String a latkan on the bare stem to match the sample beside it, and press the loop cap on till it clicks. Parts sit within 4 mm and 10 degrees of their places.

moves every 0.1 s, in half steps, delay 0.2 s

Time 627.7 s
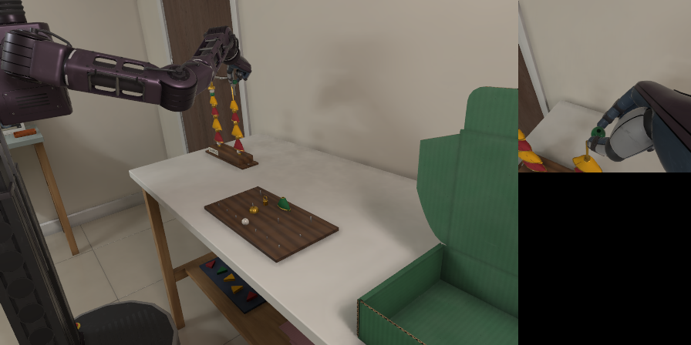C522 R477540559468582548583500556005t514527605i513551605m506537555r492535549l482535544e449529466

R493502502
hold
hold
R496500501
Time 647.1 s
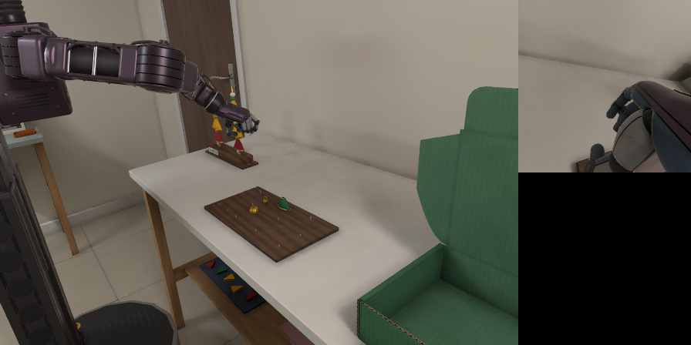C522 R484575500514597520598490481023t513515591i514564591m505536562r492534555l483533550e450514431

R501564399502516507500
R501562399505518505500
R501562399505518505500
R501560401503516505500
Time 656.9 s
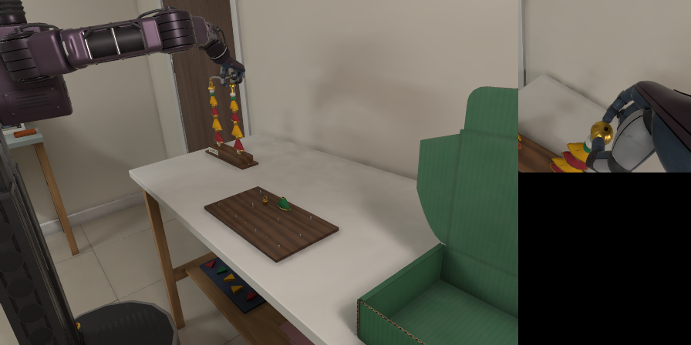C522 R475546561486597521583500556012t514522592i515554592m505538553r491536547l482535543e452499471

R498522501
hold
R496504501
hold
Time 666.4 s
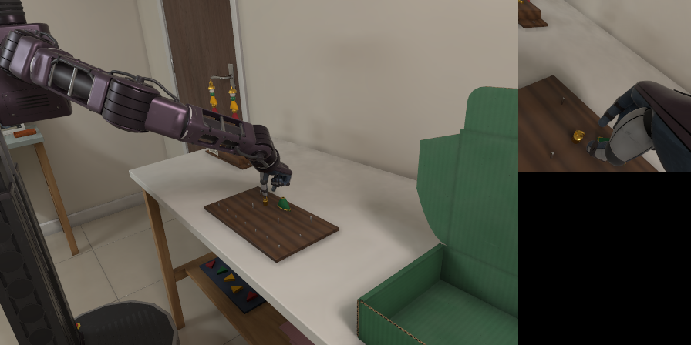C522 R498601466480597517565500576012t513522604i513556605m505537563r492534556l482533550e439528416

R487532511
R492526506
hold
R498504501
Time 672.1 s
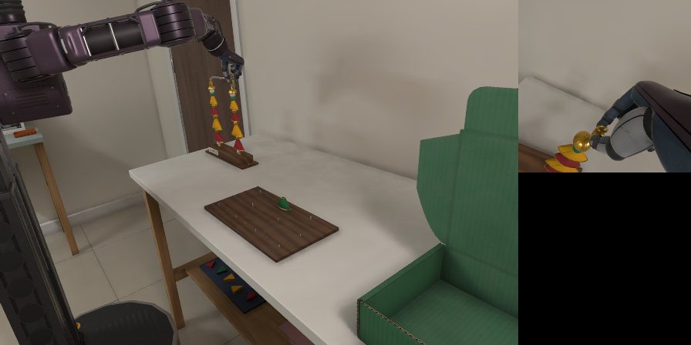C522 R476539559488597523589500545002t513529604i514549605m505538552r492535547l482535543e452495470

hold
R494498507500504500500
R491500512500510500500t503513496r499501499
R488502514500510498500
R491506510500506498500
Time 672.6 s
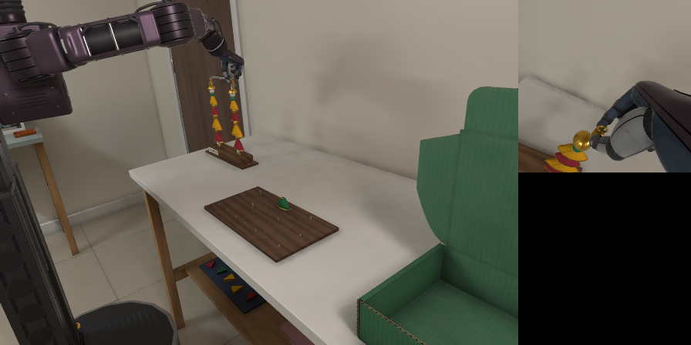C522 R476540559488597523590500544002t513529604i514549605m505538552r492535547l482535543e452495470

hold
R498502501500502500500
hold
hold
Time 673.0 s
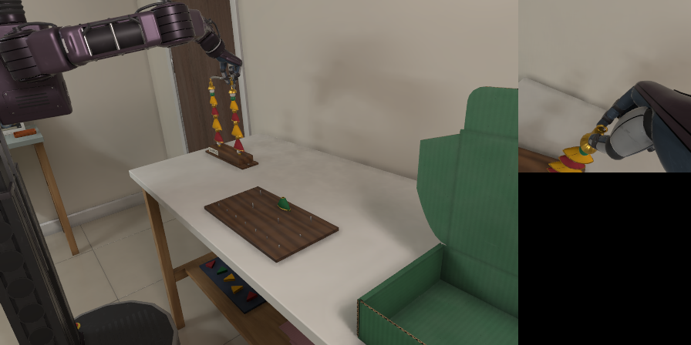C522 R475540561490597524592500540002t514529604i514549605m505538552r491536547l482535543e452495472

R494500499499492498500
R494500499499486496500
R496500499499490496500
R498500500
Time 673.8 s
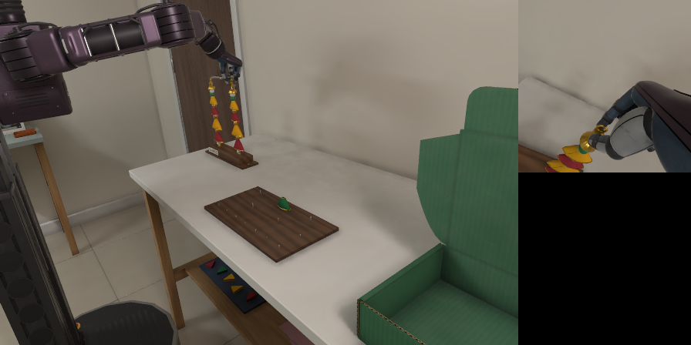C522 R474541560491597522589498545002t514529604i514549605m506538552r491536547l482535543e452495472

hold
R498502501
R498506501
R496510501
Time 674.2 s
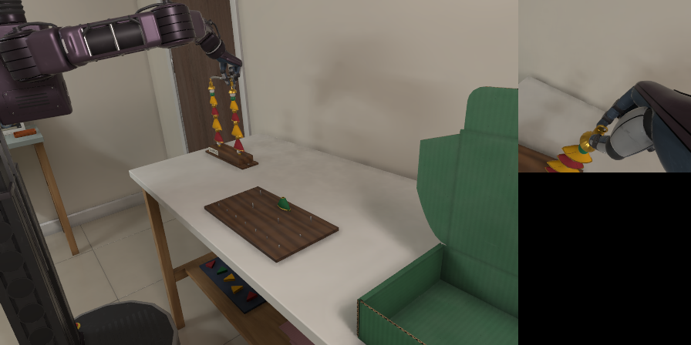C522 R474541560491597523589498545002t513529604i514549605m505538552r491536547l482535543e452495472

R496508499
R496506499
hold
hold
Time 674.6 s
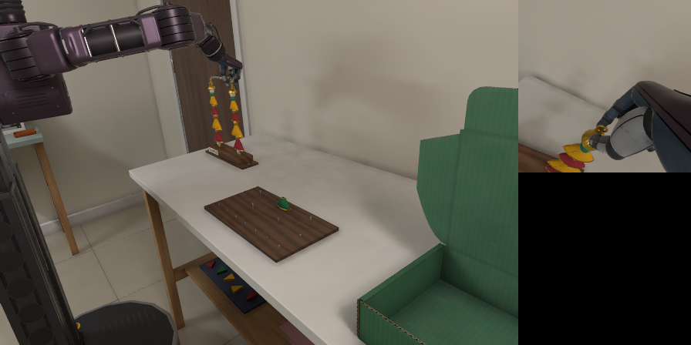C522 R474543560491597522589498545002t513529604i514549605m505538552r491536547l482535543e452496472

Rt501509497i501492497
Rt500503499i500497499
Rt500499500i500501500
Rt500497500i500503500
Rt500496500i500503500
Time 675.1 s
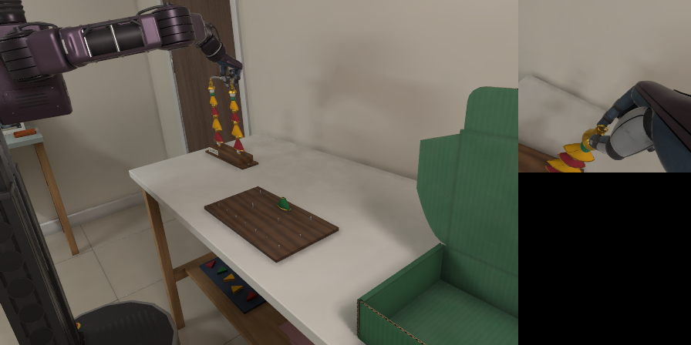C522 R474543560491597523589498545002t513529604i513550605m506538552r491536547l482535543e452497471

hold
R498498501t500497500m500500502r500500501l500500501
Ri500501500m500497504r500498505l500498504
Ri500501500m500499506r500499504l500499503
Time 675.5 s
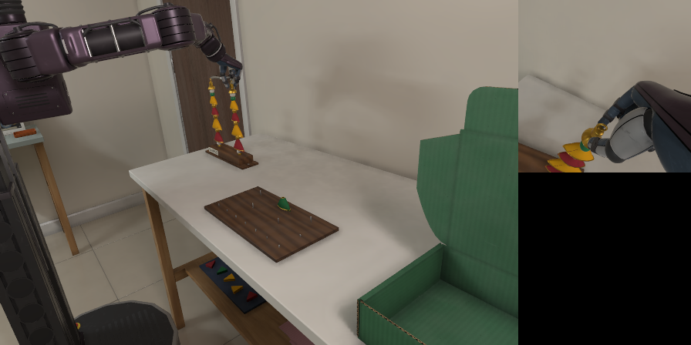C522 R474543560491597522589498545008t513525604i513553605m506538552r491536547l482535543e452497471

R498492501500504502500i500501500m500500503r501498504l501498504
R497486503501508502500m500500502r500499504l501499503
R499484504501512502500m500501503r500499504
R500486502501512502500r500500503
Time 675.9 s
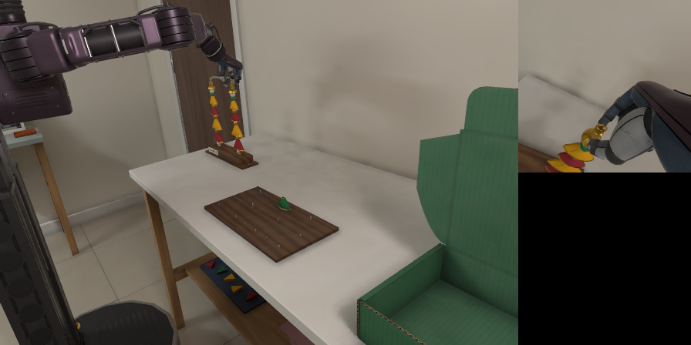C522 R474543560490597522590499544009t513524604i513555605m506536558r491534551l481534547e452496472

Rm500501503l500500501
R498496501l500500501
hold
Rm500500501
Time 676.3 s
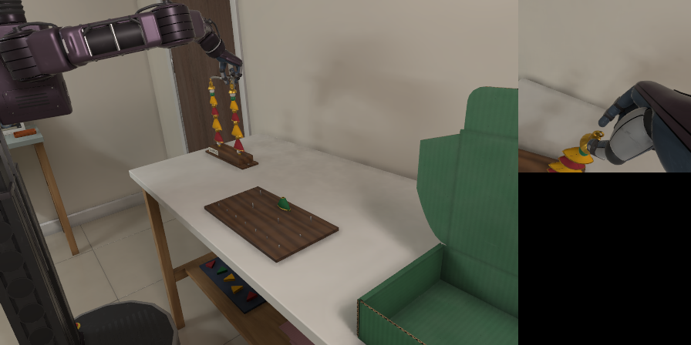C522 R475540561490597524592500538010t513524604i513555605m506537560r492533555l482533549e452495473

hold
Rt500504500i500497500m500499501
hold
Ri500496500
Rt500504500i500496500
Ri500496500
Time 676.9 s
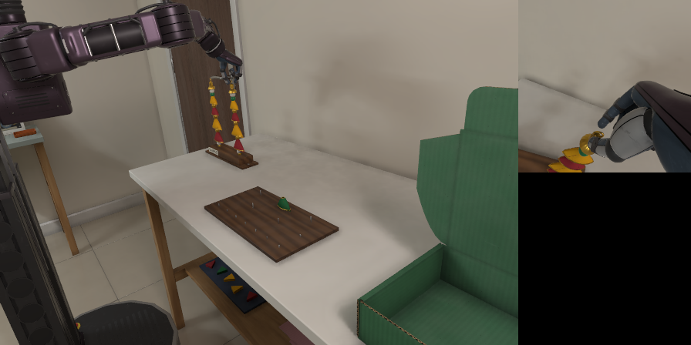C522 R475540561490597524592500538005t513527604i513553605m506536562r492534555l482533550e452495473

Rt499503500i500496500
Rt499504500i500496500
Ri501496500
Rt500504500i500495500
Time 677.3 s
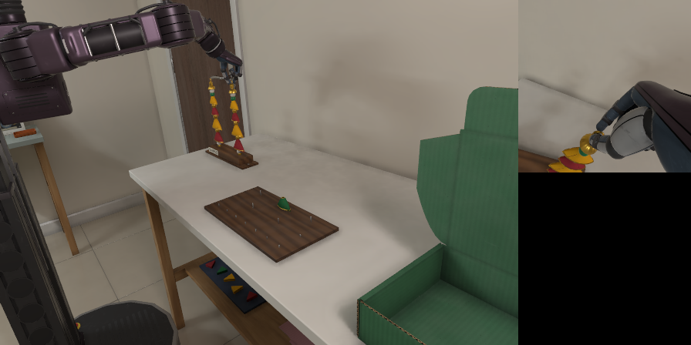C522 R475540561490597524592500538000t513530604i513548605m506536562r492534555l482533550e452495473

Rt500504500
Rt500502499i500498499
Rt501506498i501494497m500500499r500500499l500500499
Rt502510496i502490495m500500497r500500497l501500498
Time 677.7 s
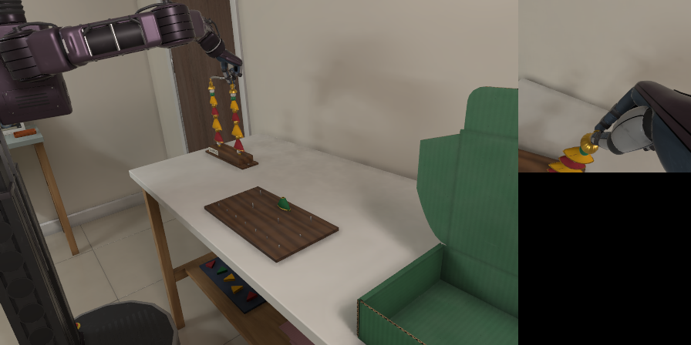C522 R475540561490597524592500538000t512533605i514545606m506536562r492534555l482533550e452495473

Rt502513495i502491495
Rt502515495i502489496m500500497l501500498
Ri502488496m500500497r500500498l500500498
Rt501512496i502486495r500500498
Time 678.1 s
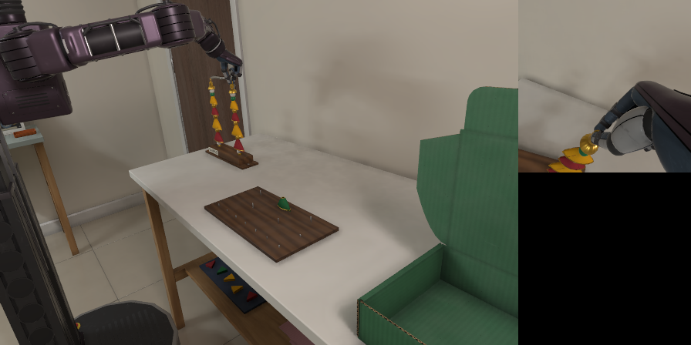C522 R475540561490597524592500538000t513534604i514544605m506536559r492533553l483533548e452495473

Rm500500497r500500498l500500498
hold
Rm500500497r500500498l501501498
R498502501
R498504501
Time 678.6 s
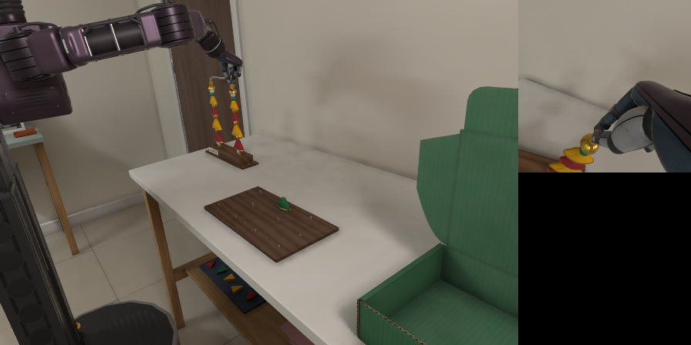C522 R475540561490597524592500538000t512534604i514544606m506536556r492533551l482533545e452495473

R496506499t502512496m500501499r500501498l500501499
R496510499
R498512501
R498514501e499498504
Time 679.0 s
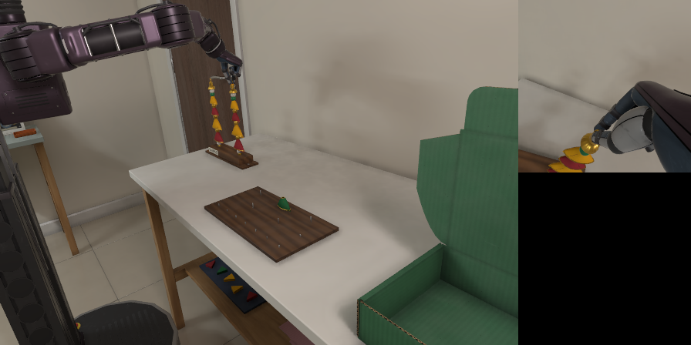C522 R475540561490596524592500538000t512534604i514544606m506537554r492534549l483534544e452495473

R498516501m500501499r499501499l499501499
R498518501
hold
R500520502
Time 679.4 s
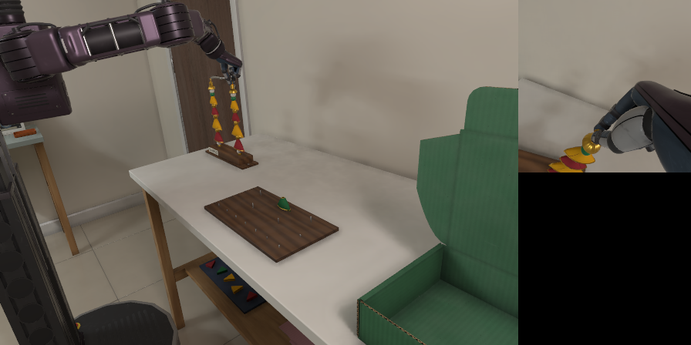C522 R474541561491596525592499538000t512534604i514544606m506538553r492535547l482535543e452495473

hold
R500518502
R500514502
R500508502
R500502502
R500500502
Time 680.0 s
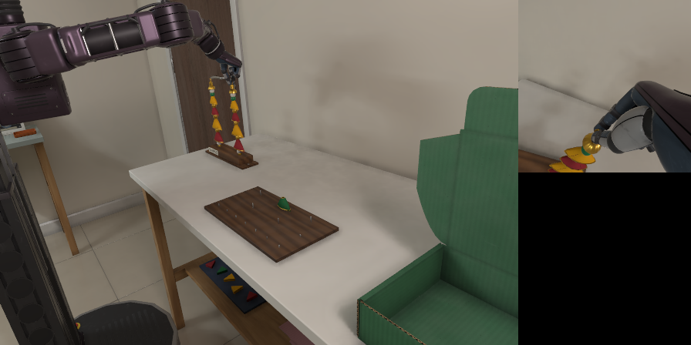C522 R474541561491596525592499538000t512534604i514544606m506538552r491535547l481535542e452495473

R498500501
hold
Rt503513495r500501500
R498500501
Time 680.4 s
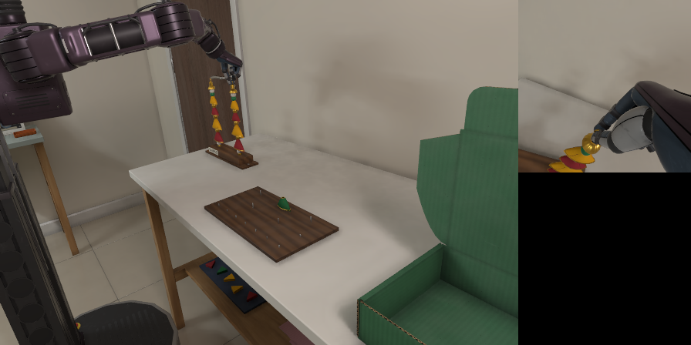C522 R475541561490597524592500538000t512534605i514544606m506538552r491535547l481535542e451495473

hold
hold
R498496501
R496494501
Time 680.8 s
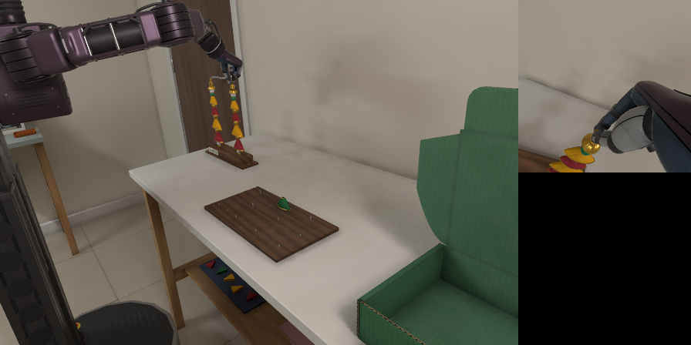C522 R475541561490597524592500538000t512534604i514544606m506538552r491536547l481535542e451495473

R496492501
hold
hold
hold
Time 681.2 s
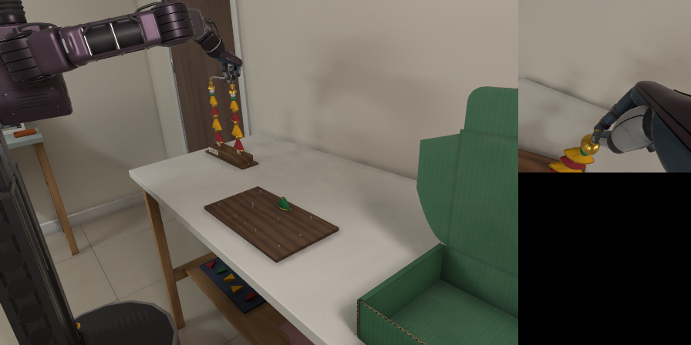C522 R475540561490597524592500538000t512534604i514544606m506538552r491536547l481535542e451494473

R498498500510500502500
R497500497517500504500
R497504495514502503500
R498506500506500501500
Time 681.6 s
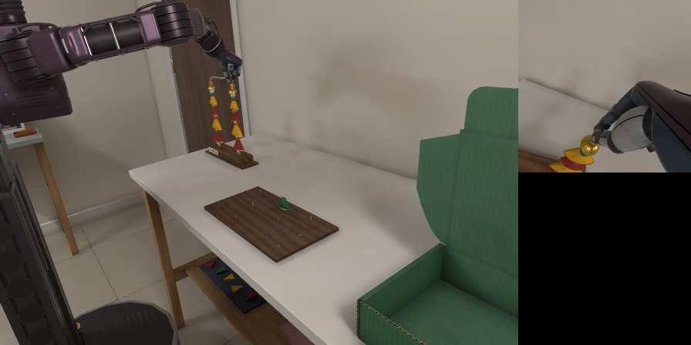C522 R475540561490596526592500538000t512534604i514544606m506538552r491536547l481535542e452495472

R498506501
R497508503
R498510501
R498512500
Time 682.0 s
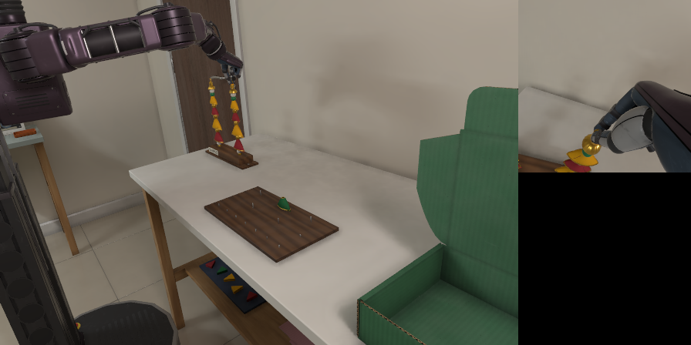C522 R475541561488594532593499538000t512534604i514544606m506538552r491536547l481535542e452497469

R498516500
R498518501
R497520503
R497522503
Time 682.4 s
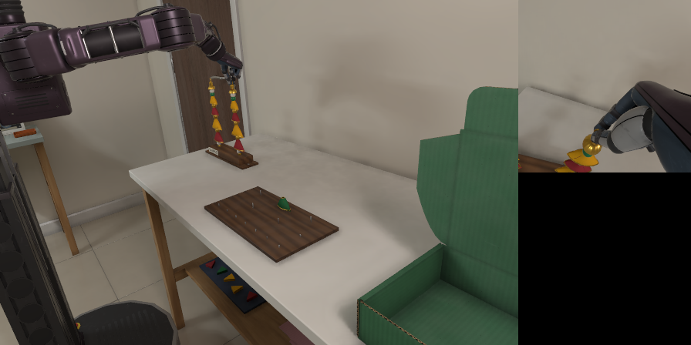C522 R475541560488594533593498538000t513534604i514544606m506538552r491536547l481535542e453497469

R500524502
R500526502
Rt501512495
hold
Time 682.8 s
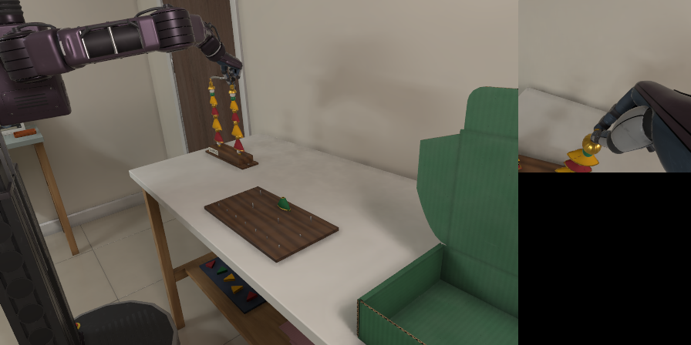C522 R474541560489594533592498538000t513535604i514544606m506538552r491536547l481535542e453498469

hold
R500518502
R500510502
R501504502
R499500504
hold
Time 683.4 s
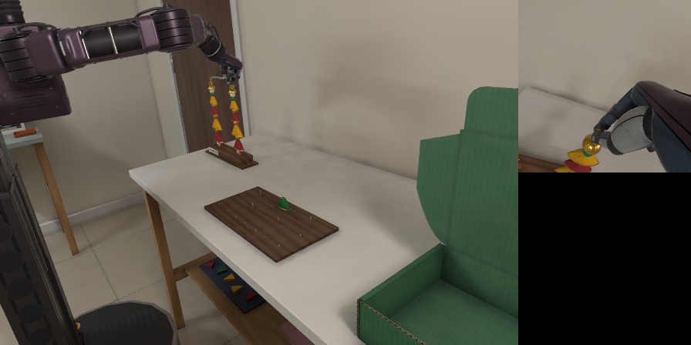C522 R474541560489594533593498538000t513534604i514544606m506538552r491536547l481535542e453498469

hold
hold
Rt501510497i501490496
Rt500503499i500497499
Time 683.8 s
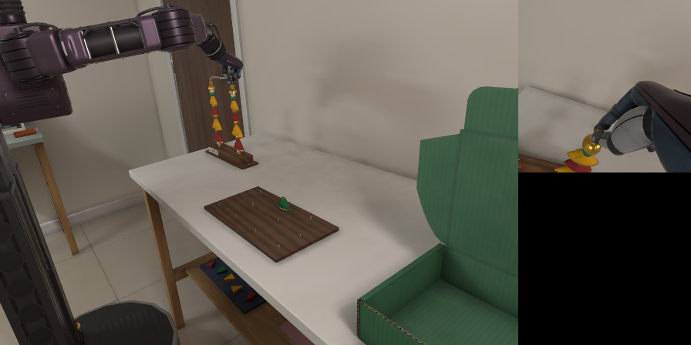C522 R475541561488594532593499538000t512534604i514544606m506538552r491536547l481535542e453497469

Rt500499500i500501500
Rt500497500i500503500
Rt500495500i500505500
Rt501482500i499519499m500499504r500499504l501499503
R498500501t501475499i499526498m500498506r500499503l501498504
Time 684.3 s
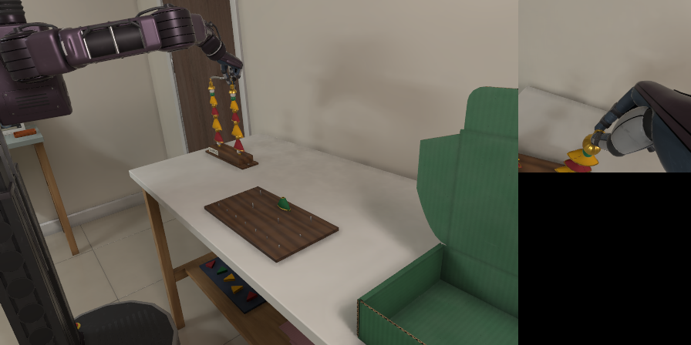C522 R475541560488594532593499538000t512532604i514546606m506538552r491536547l481535542e453497469

Rt501482499i499519498m500497505r500498506l501497504
Rt500494500i500506500m500500506r500500503l500499503
Rt500502500i500498501r500500503l500500503
Rr500500502
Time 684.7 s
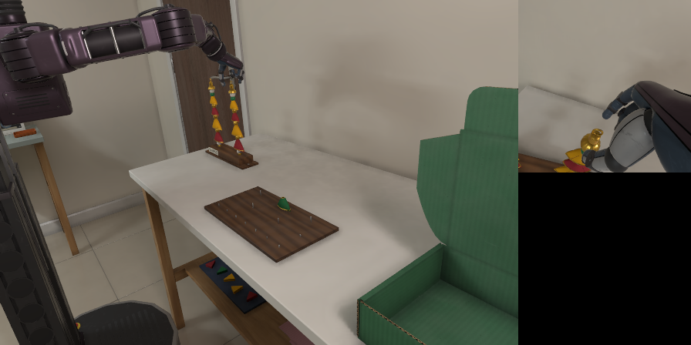C522 R475541561488594532593499538030t513510604i513569604m506536558r491534552l482533547e453497469

Rt500502500
Rr500500501l501500501
Rr500500501
R498496500
